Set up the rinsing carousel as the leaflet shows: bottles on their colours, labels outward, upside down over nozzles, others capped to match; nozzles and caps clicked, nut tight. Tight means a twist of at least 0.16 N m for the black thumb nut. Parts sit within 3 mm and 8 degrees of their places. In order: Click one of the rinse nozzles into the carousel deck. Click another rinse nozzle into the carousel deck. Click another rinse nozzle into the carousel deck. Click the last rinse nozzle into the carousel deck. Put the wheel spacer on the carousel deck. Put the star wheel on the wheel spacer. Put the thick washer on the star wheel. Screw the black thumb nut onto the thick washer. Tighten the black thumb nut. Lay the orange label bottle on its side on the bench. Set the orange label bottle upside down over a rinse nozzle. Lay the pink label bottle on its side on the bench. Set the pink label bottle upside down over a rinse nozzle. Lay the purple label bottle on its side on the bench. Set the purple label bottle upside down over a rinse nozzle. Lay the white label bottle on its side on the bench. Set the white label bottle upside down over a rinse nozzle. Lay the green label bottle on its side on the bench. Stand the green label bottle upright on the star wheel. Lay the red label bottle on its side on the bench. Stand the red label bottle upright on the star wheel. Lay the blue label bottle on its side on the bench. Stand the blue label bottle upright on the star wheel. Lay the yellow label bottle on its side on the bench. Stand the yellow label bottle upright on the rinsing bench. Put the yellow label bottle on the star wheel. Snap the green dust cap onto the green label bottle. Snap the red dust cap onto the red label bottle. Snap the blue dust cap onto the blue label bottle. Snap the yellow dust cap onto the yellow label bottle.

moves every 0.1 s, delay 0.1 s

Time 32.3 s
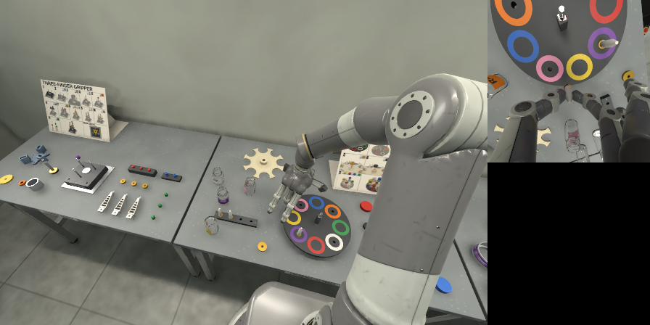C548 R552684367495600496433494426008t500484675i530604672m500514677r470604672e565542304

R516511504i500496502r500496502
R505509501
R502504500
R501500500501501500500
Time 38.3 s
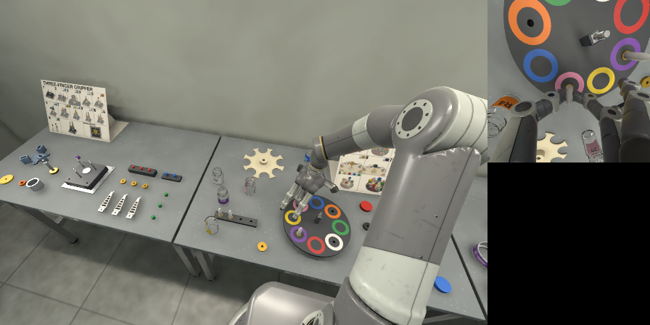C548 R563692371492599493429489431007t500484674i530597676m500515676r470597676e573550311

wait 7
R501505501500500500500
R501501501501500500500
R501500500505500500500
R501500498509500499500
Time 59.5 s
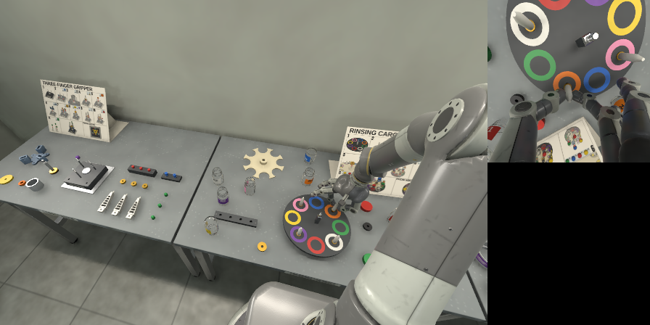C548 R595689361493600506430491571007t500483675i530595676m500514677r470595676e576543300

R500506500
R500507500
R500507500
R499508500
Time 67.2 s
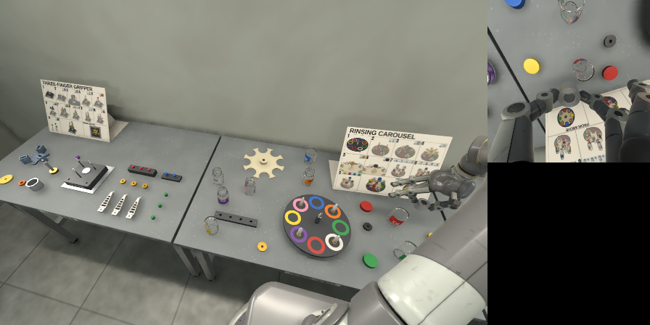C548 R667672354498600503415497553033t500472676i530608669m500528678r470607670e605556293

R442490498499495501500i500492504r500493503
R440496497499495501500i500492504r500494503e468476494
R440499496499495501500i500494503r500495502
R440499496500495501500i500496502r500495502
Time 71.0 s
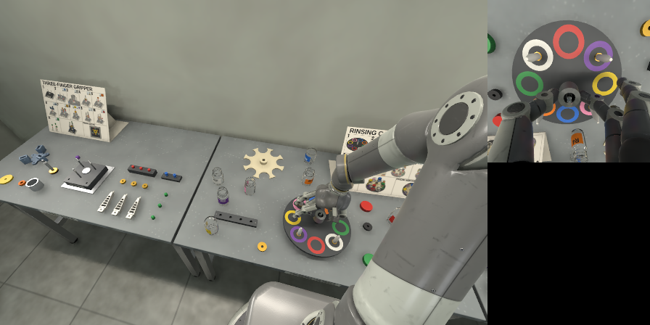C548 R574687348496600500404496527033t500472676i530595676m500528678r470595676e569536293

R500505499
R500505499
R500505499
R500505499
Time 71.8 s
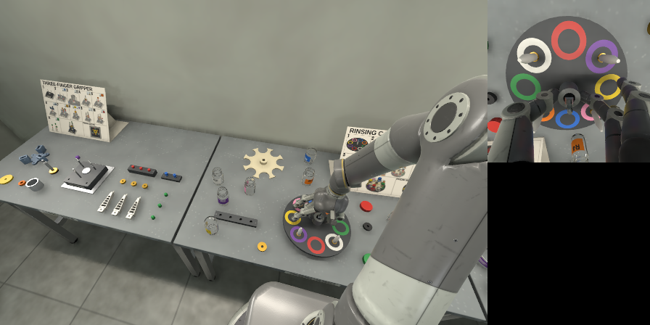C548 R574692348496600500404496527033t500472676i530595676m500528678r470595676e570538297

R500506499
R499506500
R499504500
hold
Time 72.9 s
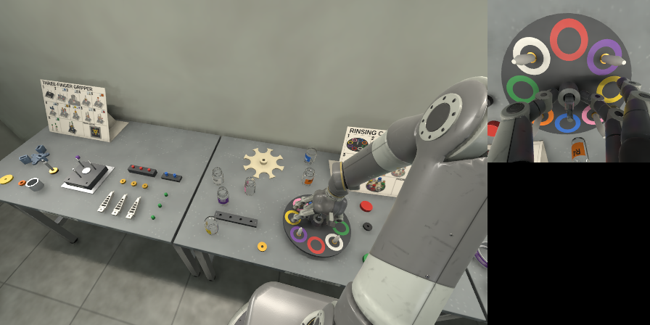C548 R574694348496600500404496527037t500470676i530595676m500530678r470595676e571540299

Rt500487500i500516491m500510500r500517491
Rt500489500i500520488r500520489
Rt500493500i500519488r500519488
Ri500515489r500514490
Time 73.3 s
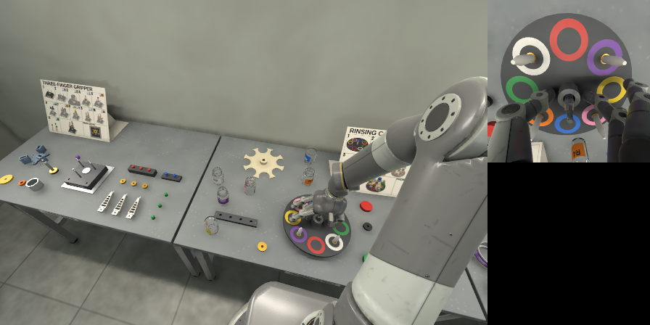C548 R574695348496600500404496527055t500460676i530608669m500538678r470608669e571540299

R500494500i500511492r500510492
R500478500500499500500r500507494
R498465505500498500500
R492461515500497500500
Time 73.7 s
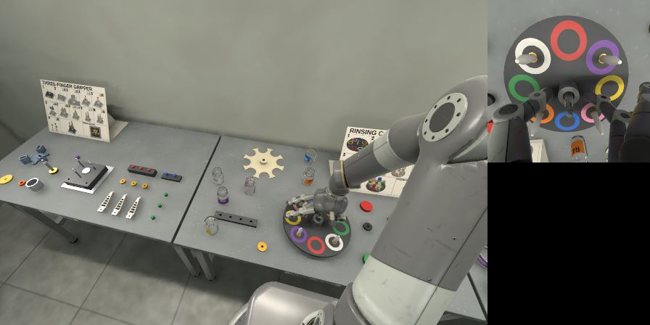C548 R574691348496600500404496526060t500458676i530624658m500540678r470622659e570538295

R485467529500497500500
R478483543499496500500
R473498552499496500500i500500499
R471506555500496500500
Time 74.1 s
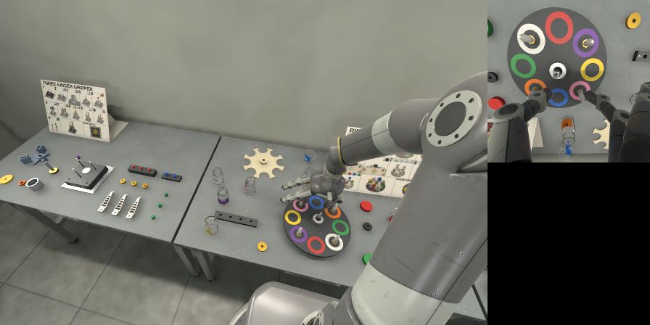C548 R568677360496600500402496521060t500458676i530624657m500540678r470624657e565535294

R471508554501496500500i500501499
R472508553501497500500i500505496
R472509553501496500500i500505496
R472509553501496500500i500503497
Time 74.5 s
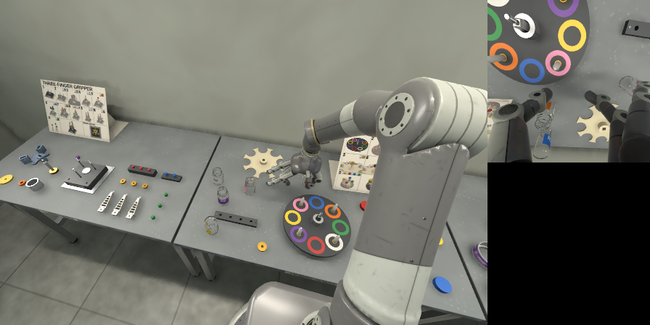C548 R556680384497600499401497516060t500458676i530622659m500540678r470624657e563546310

R471508554501496500500
R472508554501496500500
R472509553502496500500i500503497
R474508550502497500500
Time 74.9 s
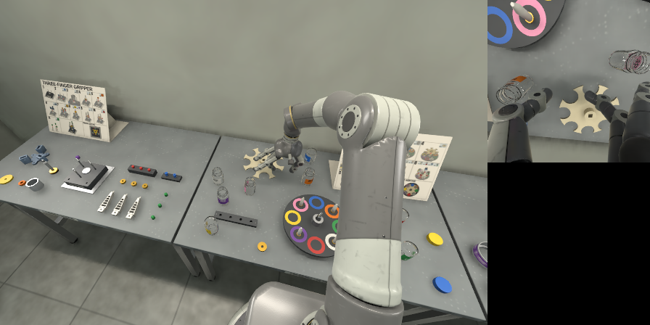C548 R543684408497600499401497510060t500458676i530622659m500540678r470624657e557562326

R475507547502497500500
R479508542501497500500
R482508537501497500500
R485509531
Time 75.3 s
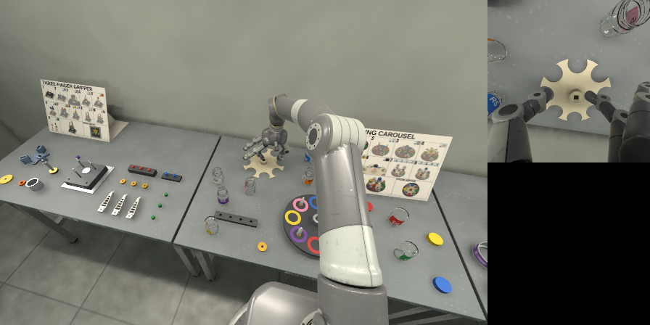C548 R532687429497600499400497505060t500458676i530623659m500540678r470624657e549582339

R489511522502499500500
R493512513
R497507506501499500500
R499503503
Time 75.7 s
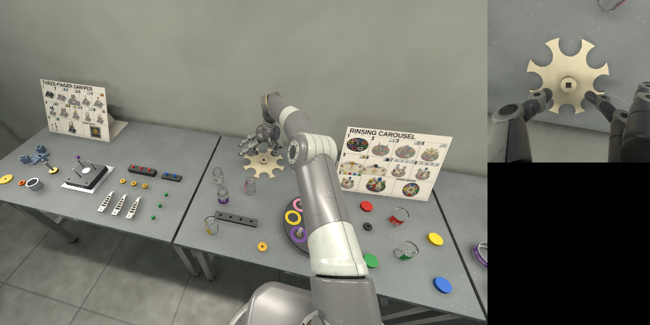C548 R527692439497600500400497503060t500458676i530623659m500540678r470624657e543598344

hold
hold
hold
R501511499t500503500i500502498m500498500
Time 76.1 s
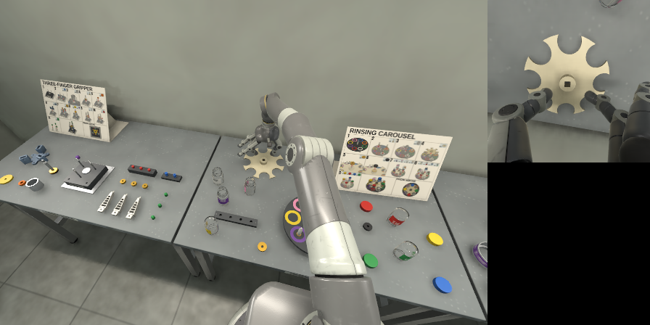C548 R527693439497600500400497502060t500458676i530623659m500540678r470624657e542600344

R501523499t500505500m500495500
R500527499t500505500
R500522500t500506500m500495500
R500515499t500506500m500495500
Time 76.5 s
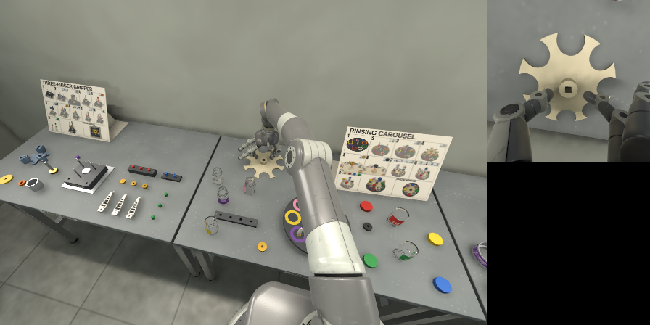C548 R527701439497600500400497502053t500461676i530622660m500537678r470624657e542604345

R500508500t500506500m500495500
Rt500506500m500495500
Rt500506500m500495500
R500500500t500506500m500495500
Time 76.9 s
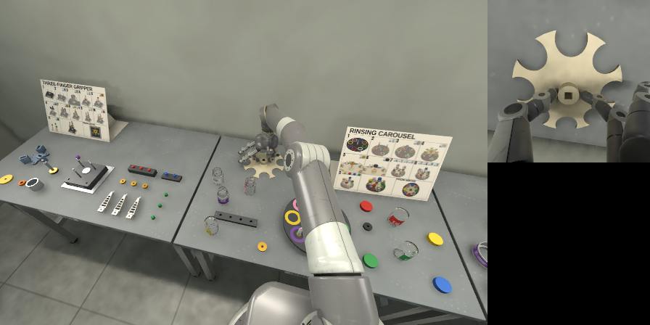C548 R527705439497600500400497502042t500467676i530622660m500532678r470624657e542607345

Rt500501500m500495500
Rt500504499m500494499
R500497499500501500500t500512496i500499500m500482494r500494505
R502484496500502500500t500521493i500496503m500472489r500493506
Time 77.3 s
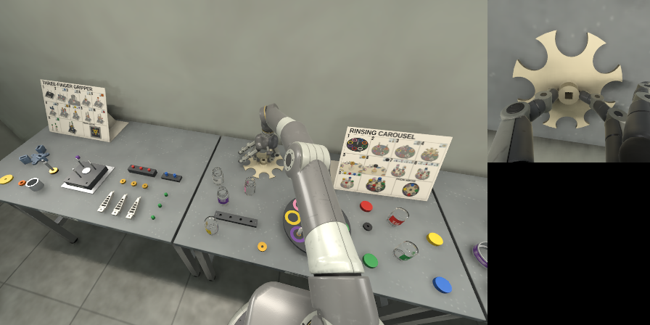C548 R527705439497600500400497503036t500469676i530621660m500528678r470624657e542607345

R505470492500502500500t500522492i500493506m500469487r500492506
R510461483500502500500t500523492i500494504m500468487r500492506
R513461474500503500500t500522492i500495503r500492506
R516460469i500496503r500492505
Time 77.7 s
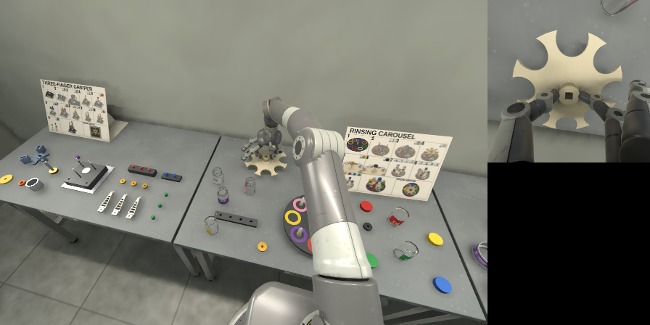C548 R530692433497600501400497506033t500472676i530612667m500528678r470615664e545592342

R519458464499502500500i500492505r500492505
R522460459499503500500r500492505
R524465455499503500500i500497502r500492505
R525472451499503500500i500497501r500492505
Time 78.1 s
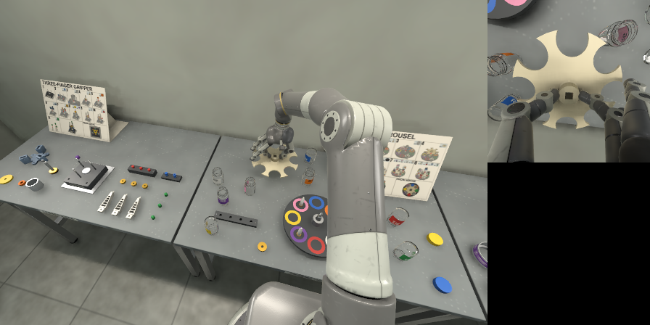C548 R538675417497600502401497510033t500472676i530604672m500528678r470606671e553566330

R527481448498503500500r500491504
R528489447498503500500
R528496446499503501500i500496502r500495502
R529499445499503500500i500494503
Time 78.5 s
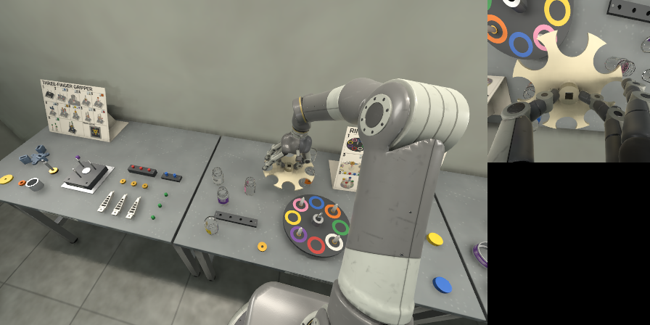C548 R550668394497600502401497514033t500472676i530602673m500528678r470596675e559547312

R529499445498503500500
R528499446498503500500
R529500446499503500500
R528501447499504500500i500498501
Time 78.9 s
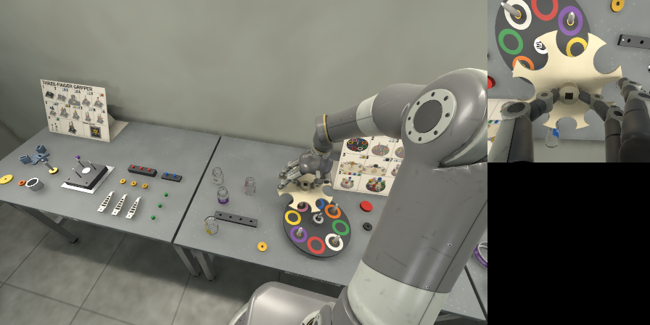C548 R563668369497600501402497519033t500472676i530596676m500528678r470595676e562536295

R527502450499503500500
R521506461499502500500
R512512476
R506512490
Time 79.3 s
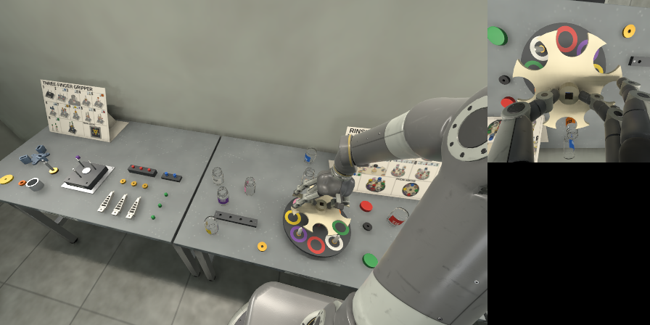C548 R573670350497600502403496523033t500472676i530595677m500528678r470594676e562530283

R502507497
R501502499
hold
hold
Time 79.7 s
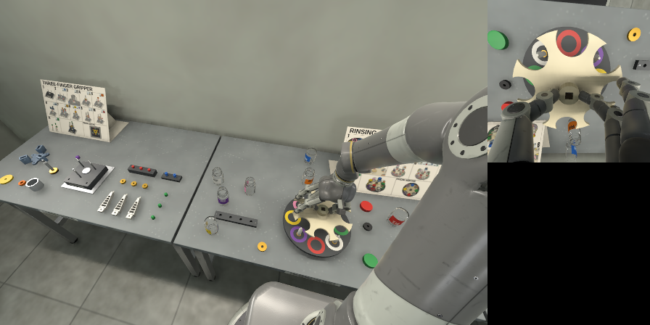C548 R574673348497600501403497523033t500472676i530595677m500528678r470594676e564530283

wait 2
R501500500
R502502500500499501500
R501504500
R500505500
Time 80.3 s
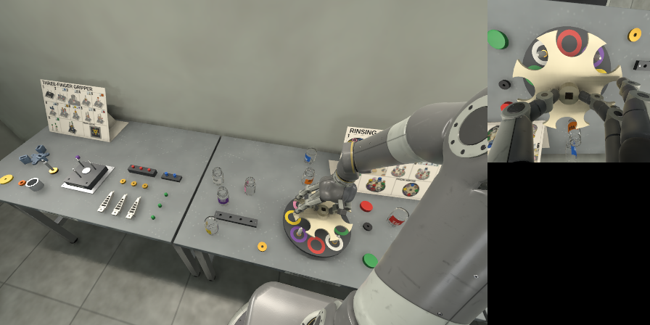C548 R574674348496600501403496522033t500472676i530595677m500528678r470594676e564531284

R500505499
R500505499
R500505500
R500505500
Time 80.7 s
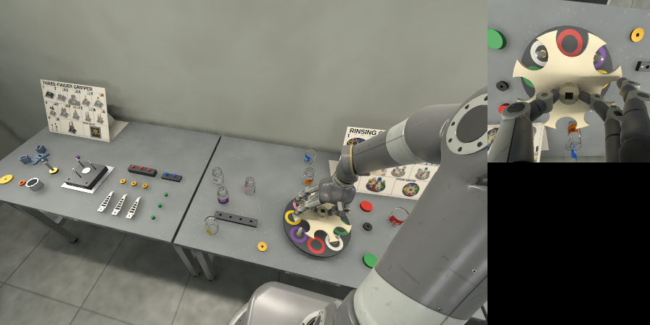C548 R574677348496600501403496522033t500472676i530595677m500528678r470594676e565532285

R500505500
R500505500
R500505500
R500505500
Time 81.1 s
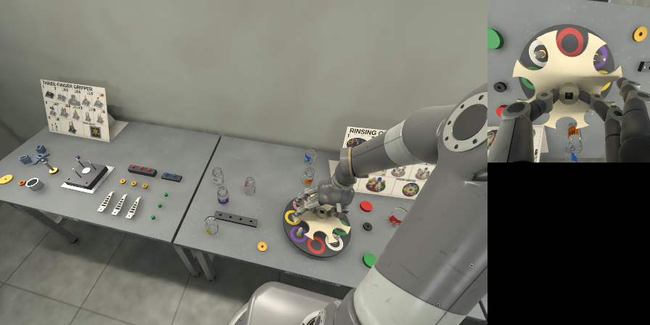C548 R574679348496600501403496522033t500472676i530595677m500528678r470594676e566533287

R500505500
R500505500
R500505500
R500505499
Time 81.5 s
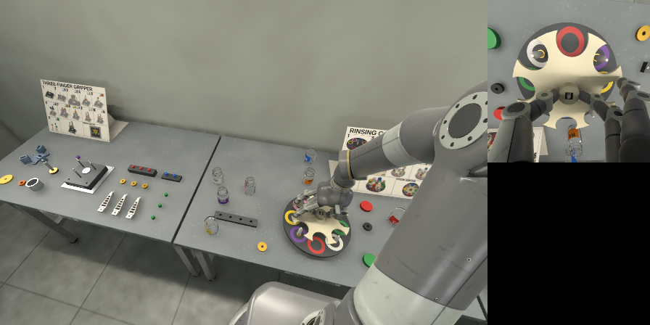C548 R574682348496600501403496522033t500472676i530595677m500528678r470594676e567534289

R500505499
R500505499
R500505499
R500505500
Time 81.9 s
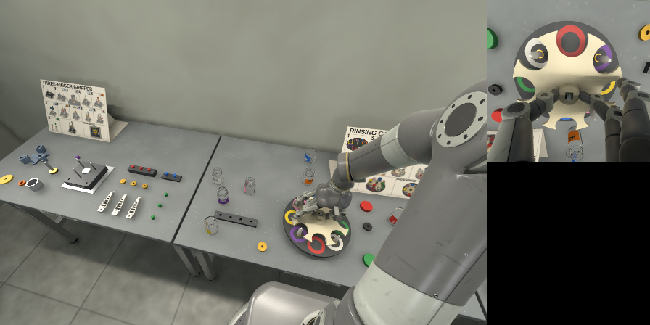C548 R574684348496600501403496522033t500472676i530595677m500528678r470594676e568535291

R500505499
R500505499
R500505499
hold
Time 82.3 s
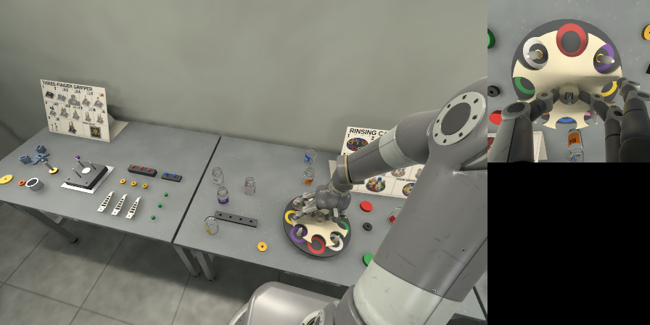C548 R575687348496600501403496522033t500472676i530595677m500528678r470594676e569536292

hold
R500499500
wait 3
R500500500t500514496m500478493
Rt500503499m500495499
Rt500499500m500501500
Rt500498500m500502500
Rt500497500m500503500
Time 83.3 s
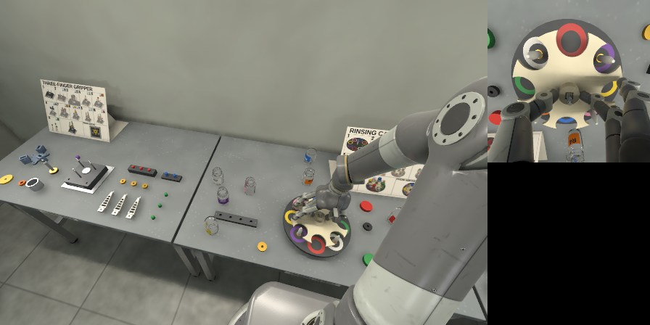C548 R575687348496600501403496522037t500470676i530595677m500530678r470594676e569536293

Rt500494500i500504498m500505500r500504498
Rt500491500i500516491m500507500r500515492
Rt500490500i500517491m500505500r500520489
Rt500491500i500516490r500520488
Rt500493500i500514490r500516488
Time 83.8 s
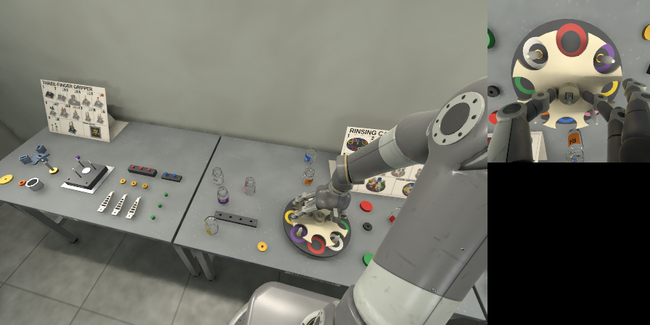C548 R575687348496600501403496522050t500463676i530607670m500536678r470606670e569536293

R500497500i500511491r500511491
R500486499i500512490
R500476499t500502500i500505496r500504497
R500474499t500504500i500503497
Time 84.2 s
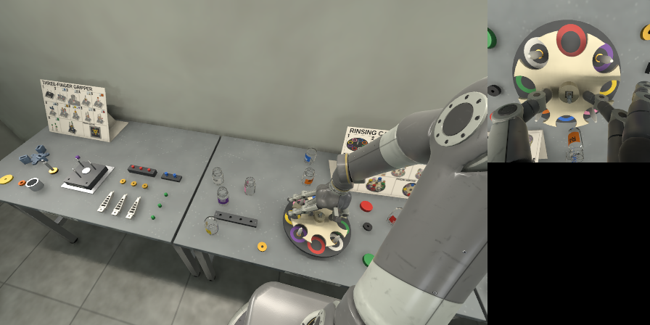C548 R574684348496600501403496522057t500457676i530622660m500537678r470623658e568535290

R499479500
R499489501
hold
hold
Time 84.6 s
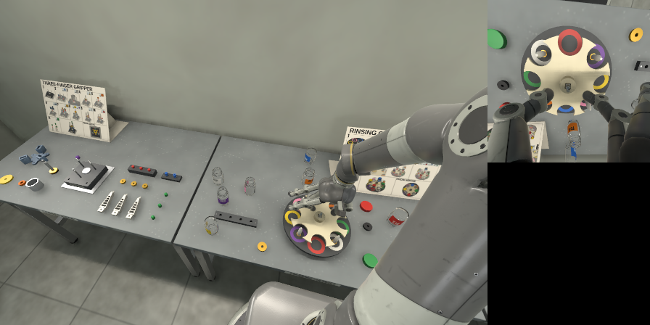C548 R574675348496600501403496522054t500460676i530624657m500537678r470625657e565531284

hold
Rm500501500
Rt500490504m500510503
Rt500471505m500527504
Rt500459503m500544501
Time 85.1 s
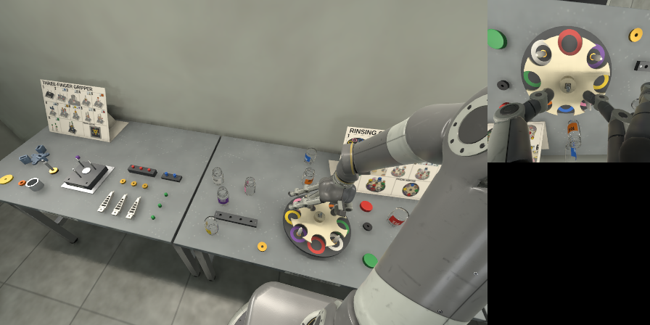C548 R574675348496600501403496522056t500459676i530624657m500539679r470624657e565531284

Rt500458498m500543497
Rt500469495m500530495
hold
hold
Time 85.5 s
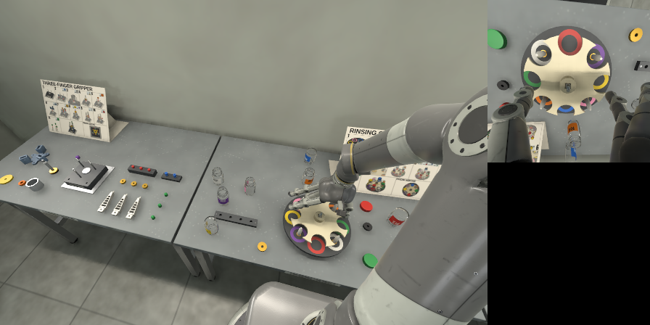C548 R574675348496600501403496522147t500416679i530624657m500586679r470624657e565531284

Rt500495498
R498498499t500503499m500494500
R490493496500502499500t500510499m500487500
R478490492500503499500t500511499m500488500
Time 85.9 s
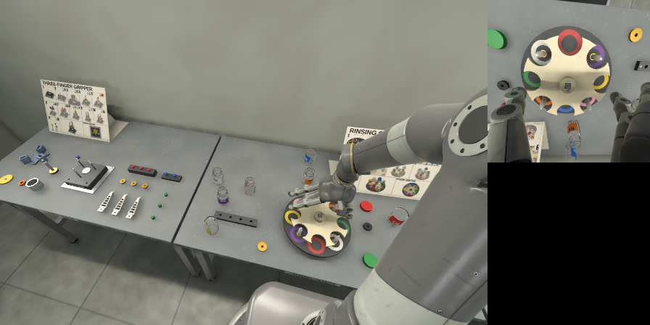C548 R574675348496600501403496522153t500409676i530624657m500589678r470624657e565531284

R462493486500503499500t500510500m500489500
R451498482500503499500t500508500m500489500
R446500480499503499500t500508500m500488500
R446502480499503500500t500507500m500488500
